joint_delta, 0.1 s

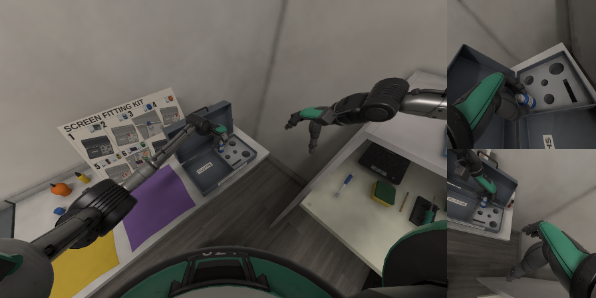R joints -17 103 10 129 72 -43 36, 423 -270 253, 0 0 -100, 95 30 0, 96, tips 15 -12 123, 21 106 124, 4 106 125, -13 107 122, -28 104 102. L joints 42 10 -46 72 35 -58 1, 564 -15 74, -1 -2 -100, -80 61 0, 22, tips 16 -27 124, 24 -65 125, 6 -64 125, -10 -42 56, -22 -42 51. Torso joints 350. Base. Camera 93 -4 603, 64 -3 -77, -5 -100 0

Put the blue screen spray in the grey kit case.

L498498499492499508497485t502482495i499510497m500508497r500500500l501501500 B500500500
